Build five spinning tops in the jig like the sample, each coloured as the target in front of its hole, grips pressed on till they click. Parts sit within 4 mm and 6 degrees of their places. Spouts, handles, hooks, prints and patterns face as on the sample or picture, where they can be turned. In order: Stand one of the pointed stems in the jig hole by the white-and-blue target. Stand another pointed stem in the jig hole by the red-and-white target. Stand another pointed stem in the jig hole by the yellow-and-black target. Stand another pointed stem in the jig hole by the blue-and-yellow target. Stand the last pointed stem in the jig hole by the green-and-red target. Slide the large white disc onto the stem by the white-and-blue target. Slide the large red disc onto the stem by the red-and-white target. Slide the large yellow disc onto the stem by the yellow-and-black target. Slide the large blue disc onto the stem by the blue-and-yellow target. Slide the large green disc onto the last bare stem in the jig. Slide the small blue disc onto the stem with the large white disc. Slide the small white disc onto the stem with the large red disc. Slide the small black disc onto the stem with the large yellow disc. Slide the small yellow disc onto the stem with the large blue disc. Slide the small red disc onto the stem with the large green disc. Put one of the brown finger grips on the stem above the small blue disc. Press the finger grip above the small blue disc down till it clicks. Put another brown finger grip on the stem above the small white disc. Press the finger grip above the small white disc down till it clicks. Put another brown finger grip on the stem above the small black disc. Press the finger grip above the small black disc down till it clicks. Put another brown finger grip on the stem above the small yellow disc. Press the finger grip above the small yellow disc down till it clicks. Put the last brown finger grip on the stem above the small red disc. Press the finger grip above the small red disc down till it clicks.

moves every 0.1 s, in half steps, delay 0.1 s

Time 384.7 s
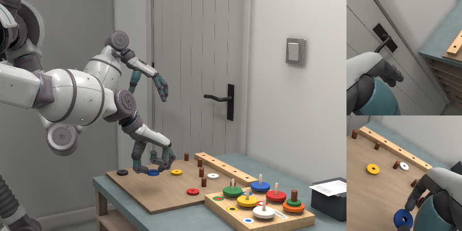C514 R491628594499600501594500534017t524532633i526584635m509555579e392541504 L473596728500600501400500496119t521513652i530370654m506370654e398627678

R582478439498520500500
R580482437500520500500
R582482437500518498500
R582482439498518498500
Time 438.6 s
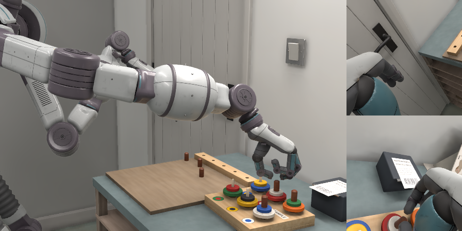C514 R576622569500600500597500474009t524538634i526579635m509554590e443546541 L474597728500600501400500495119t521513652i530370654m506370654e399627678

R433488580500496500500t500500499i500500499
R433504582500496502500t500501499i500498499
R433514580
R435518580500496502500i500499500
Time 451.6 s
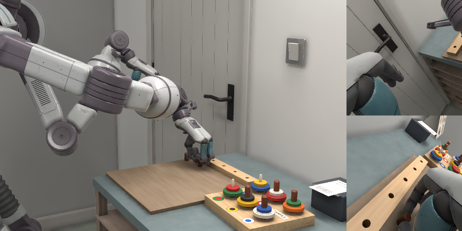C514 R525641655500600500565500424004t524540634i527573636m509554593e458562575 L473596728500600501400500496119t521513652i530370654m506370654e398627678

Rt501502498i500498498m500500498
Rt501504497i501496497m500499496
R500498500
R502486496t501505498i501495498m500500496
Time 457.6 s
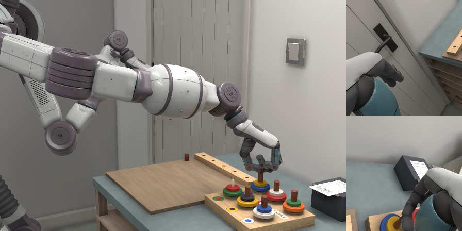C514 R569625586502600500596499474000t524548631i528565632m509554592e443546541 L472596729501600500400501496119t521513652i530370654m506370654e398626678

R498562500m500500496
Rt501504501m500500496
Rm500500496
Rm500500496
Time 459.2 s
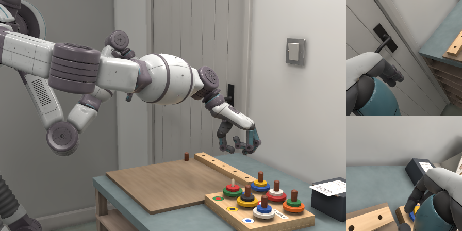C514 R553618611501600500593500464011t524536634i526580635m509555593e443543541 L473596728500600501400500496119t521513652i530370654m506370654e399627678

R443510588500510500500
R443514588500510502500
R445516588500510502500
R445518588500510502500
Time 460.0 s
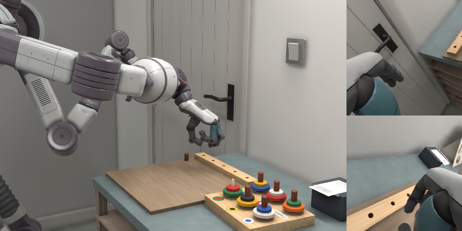C514 R528623649500600501586500450011t524536634i526580635m509555593e453550558 L473596728500600501400500496119t521513652i530370654m506370654e399627678

R447528584500508500500
R451532578500508502500
R457534568500508502500
R470532547500506500500
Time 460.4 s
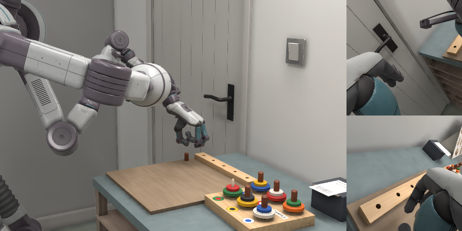C514 R517630666500600500583500444011t524536634i526580635m509555593e459556572 L473596728500600501400500496119t521513652i530370654m506370654e399627678

R483526525
R494516510
hold
hold
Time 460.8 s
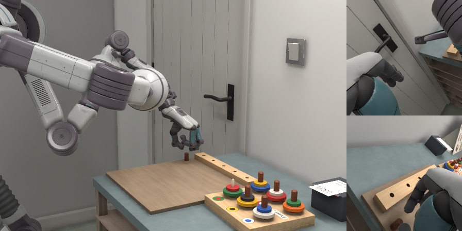C514 R514634671500600500582500442011t524536634i526580635m509555593e460560578 L473596728500600501400500496119t521513652i530370654m506370654e399627678

hold
R500510502
R500518502
R500526502
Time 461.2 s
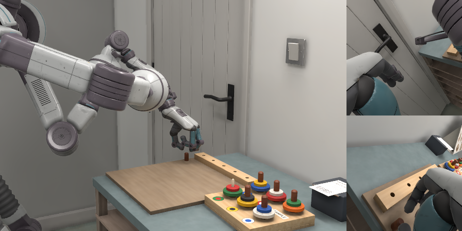C514 R514635672500600500582500442011t524536634i526580635m509555593e460561578 L473596728500600501400500496119t521513652i530370654m506370654e399627678

R500528500i500498500
R500526500t500504500i500495500
R500518500
R500510500i501495500
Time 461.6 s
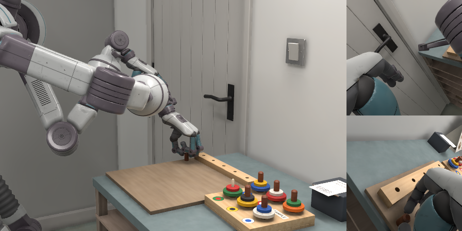C514 R514641672500600500582500442007t524538634i526577635m509555593e459563579 L473596728500600501400500496119t521513652i530370654m506370654e399627678

Rt500503499i501495500
Ri500498500
Rt500500499i500499499m500500499
Rt500501498i500498498m500500496
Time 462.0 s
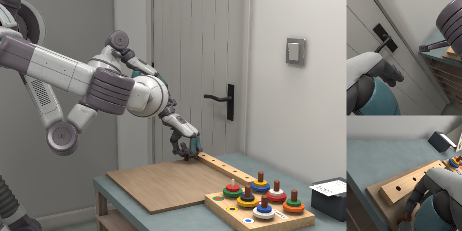C514 R514641672500600500582500442004t524540633i527574636m509555593e459564580 L473596728500600501400500496119t521513652i530370654m506370654e399627678

Rt501503498i501496497
R500498500i501496498m500500496
R500486496t501505499i501495499m500500496
R505472486m500500496
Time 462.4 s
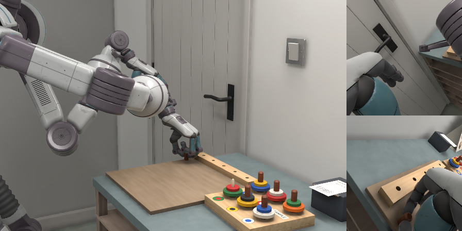C514 R514641672500600500582500442003t524540632i527573634m509555589e459564580 L473596728500600501400500496119t521513652i530370654m506370654e399627678

R513462462500496500500m500500496
R522458437500492502500t501505499i501495498m500500496
R529460417500492502500m500500496
R531462407500492500500
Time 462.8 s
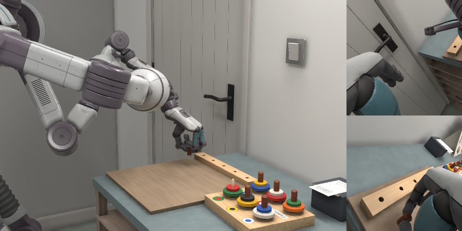C514 R518632662500600500584500445003t524541633i527572635m509555583e458558572 L473596728500600500400500496119t521513652i530370654m506370654e399627678

R532468403500490500500m500500497
R534470403500490500500
R534474403502490500500m500501498
R536476403502490500500
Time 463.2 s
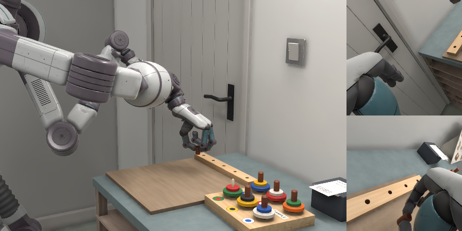C514 R525626641500600500587500452003t524541633i527572635m509555580e451551554 L473596728500600500400500496119t521513652i530370654m506370654e399627678

R534478401500490500500
R534480401500490500500
R536480401500490500500
R536480401500490500500
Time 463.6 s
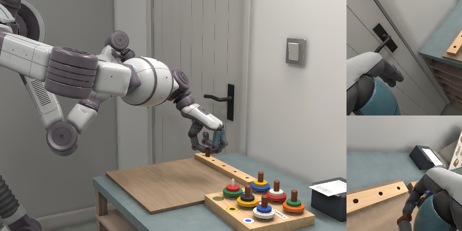C514 R532621619500600500591500459003t524541633i527572635m509556579e442545540 L473596728500600500400500496119t521513652i530370654m506370654e399627678

R534484401500490500500
R534488399502488500500e460480456
R534492399502488500500
R534492401500490498500
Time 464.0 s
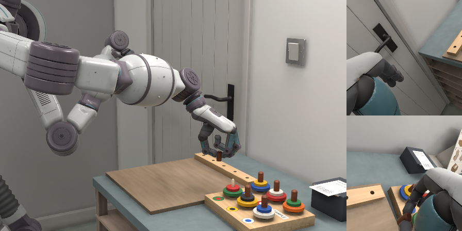C514 R540618597499600500594501467003t524541633i527572635m509556579e433541529 L473596728500600500400500496119t521513652i530370654m506370654e399627678

R533498407500490498500
R529504415500492500500
R520514441500494500500
R511518466
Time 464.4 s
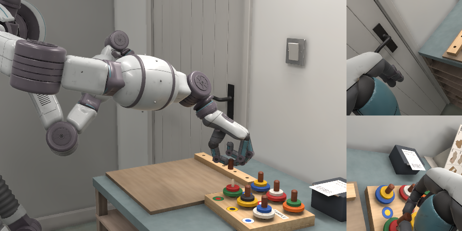C514 R546618578499600500596501473003t524541633i527572635m509556579e426540524 L473596728500600500400500496119t521513652i530370654m506370654e398627678

R505512486
R502504496
hold
hold
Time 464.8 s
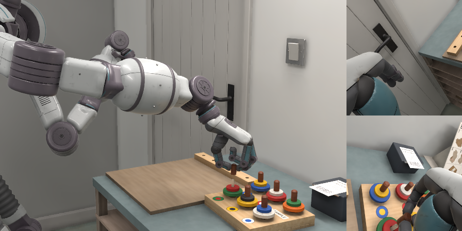C514 R548620575500600500597500474003t524541633i527572635m509556579e425541523 L473596728500600500400500496119t521513652i530370654m506370654e399627678

R500514500
R502526500
R500528500
R500524502
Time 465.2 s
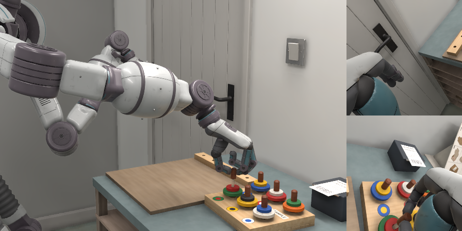C514 R548623575499600500597501474003t524541633i527572635m509556579e426542523 L473596728500600501400500496119t521513652i530370654m506370654e398627678

R500524502
R500526500t501504498i500496498e504504504
R500518498t500501499i500499499
R500508500t500499500i500501500
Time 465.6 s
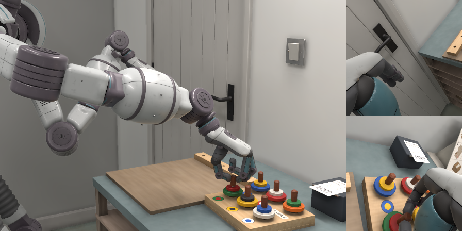C514 R548629575500600500597500474003t525541633i527572635m509556579e427544524 L473596728500600501400500496119t521513652i530370654m506370654e399627678

hold
Rt500499500i500501500
Rt500499500i500501500
Rt500497500i500503500
